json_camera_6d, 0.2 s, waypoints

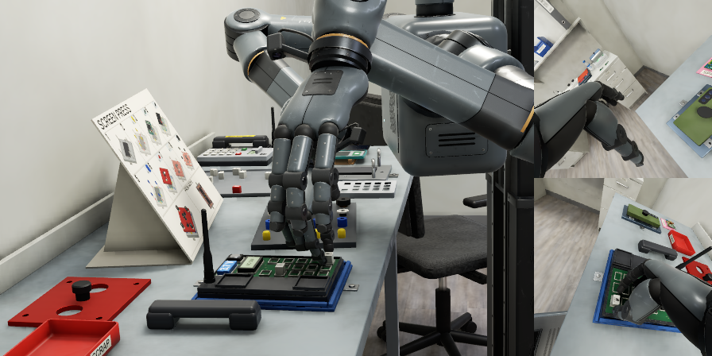R 89 118 1307, 32 91 26, -50 40 -77, 13, tips 16 25 124, 25 66 125, 6 44 72, -13 41 64. L 45 25 810, 8 98 21, 41 -22 88, 96, tips 17 13 122, 29 -106 123, 6 -107 125, -18 -107 121. Base. Camera 460, -6 -97 -23
{"right": {"position": [0.089, 0.118, 1.307], "rotation": [0.809, -0.116, -0.577, -0.495, 0.395, -0.774], "gripper": 0.013, "thumb": [0.016, 0.025, 0.124], "index": [0.025, 0.066, 0.125], "middle": [0.006, 0.044, 0.072], "ring": [-0.013, 0.041, 0.064]}, "left": {"position": [0.045, 0.025, 0.810], "rotation": [-0.907, -0.015, 0.420, 0.413, -0.219, 0.884], "gripper": 0.096, "thumb": [0.017, 0.013, 0.122], "index": [0.029, -0.106, 0.123], "middle": [0.006, -0.107, 0.125], "ring": [-0.018, -0.107, 0.121]}, "base": [0.000, 0.000, 0.000]}

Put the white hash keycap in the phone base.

{"right": {"position": [0.089, 0.119, 1.307], "rotation": [0.809, -0.116, -0.577, -0.495, 0.395, -0.774], "gripper": 0.015, "thumb": [0.017, 0.025, 0.124], "index": [0.026, 0.068, 0.125], "middle": [0.006, 0.044, 0.074], "ring": [-0.013, 0.040, 0.066]}, "left": {"position": [0.045, 0.025, 0.811], "rotation": [-0.907, -0.015, 0.420, 0.413, -0.219, 0.884], "gripper": 0.096, "thumb": [0.017, 0.013, 0.122], "index": [0.029, -0.106, 0.123], "middle": [0.006, -0.107, 0.125], "ring": [-0.018, -0.107, 0.121]}, "base": [0.000, 0.000, 0.000]}
